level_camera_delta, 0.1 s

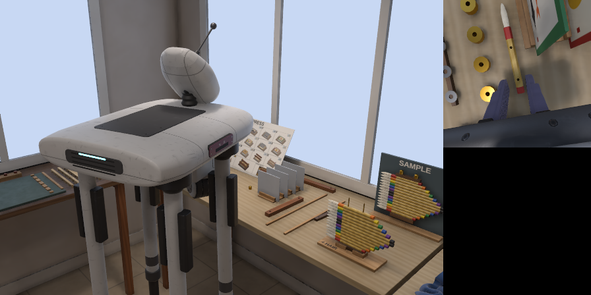R -136 827 2104, -24 93 28, 74 -1 67, 26. Base. Camera 1665, 0 33 94, 100 1 0

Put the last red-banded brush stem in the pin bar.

R499506501 B500500500
